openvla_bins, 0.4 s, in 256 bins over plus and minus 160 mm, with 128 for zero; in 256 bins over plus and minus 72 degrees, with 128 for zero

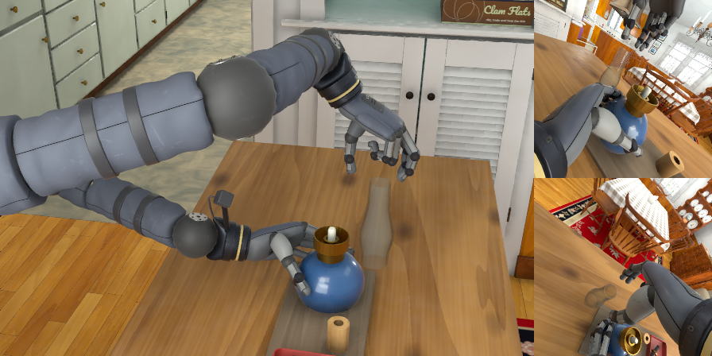R 180 -15 1165, 0 89 46, 98 9 -18, 66, tips 15 6 124, 24 87 125, 6 87 125, -10 40 66, -22 39 60. L 98 144 1146, 75 56 -34, -63 47 -62, 96, tips 16 17 121, 22 -94 126, 5 -101 125, -12 -100 121, -27 -92 108. Base. Camera 719, 0 -89 -46

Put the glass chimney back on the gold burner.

135 125 136 128 121 124 174 128 128 128 128 128 128 128 128 128 128 128 128 128 128 128 128 128 128 128 128 128 225 129 128 128 128 127 128 128 128 128 128 128 128 128 128 128 128 128 128
